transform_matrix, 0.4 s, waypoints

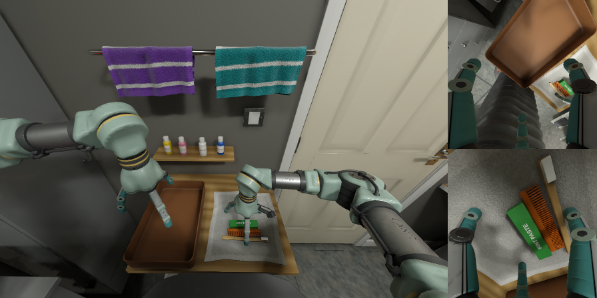R 441 -80 19, 0 0 -100, -49 87 0, 142, tips 0 -82 147, 71 41 147, -71 41 147. L 374 199 230, 0 -1 -100, 96 -27 0, 142, tips 0 82 147, 71 -41 147, -71 -41 147. Base. Head 0 35. Camera 114 1 599, 82 0 -58, 0 -100 0
right matrix: -0.871 -0.491 0.002 0.441 -0.491 0.871 0.002 -0.080 -0.003 0.001 -1.000 0.019; gripper: 0.142; thumb: 0.000 -0.082 0.147; index: 0.071 0.041 0.147; middle: -0.071 0.041 0.147
left matrix: 0.275 0.961 -0.002 0.374 0.961 -0.275 -0.005 0.199 -0.006 0.000 -1.000 0.230; gripper: 0.142; thumb: 0.000 0.082 0.147; index: 0.071 -0.041 0.147; middle: -0.071 -0.041 0.147
base: 0.000 0.000 0.000
head: 0.000 0.610

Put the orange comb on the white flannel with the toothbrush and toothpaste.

right matrix: -0.871 -0.491 0.003 0.453 -0.491 0.871 0.002 -0.081 -0.004 0.001 -1.000 0.019; thumb: 0.000 -0.081 0.146; index: 0.070 0.041 0.147; middle: -0.070 0.041 0.146
left matrix: 0.275 0.961 -0.003 0.374 0.961 -0.275 -0.005 0.199 -0.006 -0.001 -1.000 0.230
head: -0.002 0.610
